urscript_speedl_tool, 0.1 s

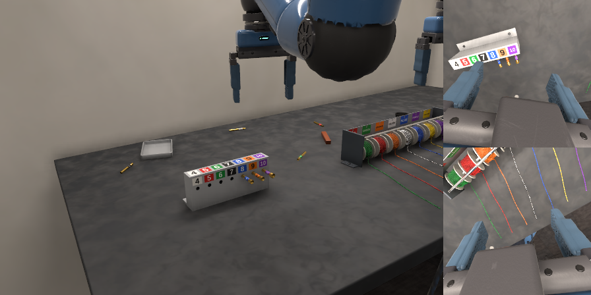R 462 145 761, 0 100 0, 100 0 5, 94. L 74 148 706, 0 100 0, 100 0 5, 94. Base. Camera 350, -2 34 94, 100 5 0

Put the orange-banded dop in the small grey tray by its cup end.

speedl(in_tool([0.000, 0.000, 0.000, 0.00, 0.00, 0.00]), a=5) # right
rq_move(0) # right
speedl(in_tool([0.000, 0.000, 0.000, 0.00, 0.00, 0.00]), a=5) # left
rq_move(0) # left
set_base([0.029, 0.050, -0.13])
